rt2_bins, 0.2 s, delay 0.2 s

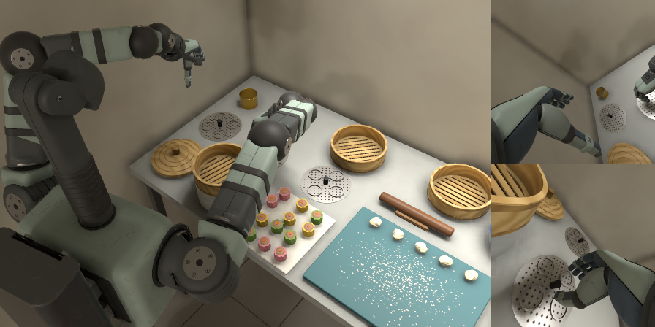R 632 -45 58, -1 0 -100, 33 94 0, 42, tips 13 12 104, 18 66 105, 3 67 105, -11 67 102. L 551 102 322, 14 3 -99, -97 -17 -14, 81, tips 13 10 103, 18 -89 104, 3 -89 105, -11 -90 102. Base. Camera -277 -532 1022, 60 37 -72, 46 -89 -7

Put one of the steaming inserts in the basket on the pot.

0 128 128 118 127 127 128 164 128 129 128 128 126 128 128 126 128 128 126 128 128 128 128 128 128 128 0 128 128 128 128 128 128 128 128 128 128 128 128 128 128 128
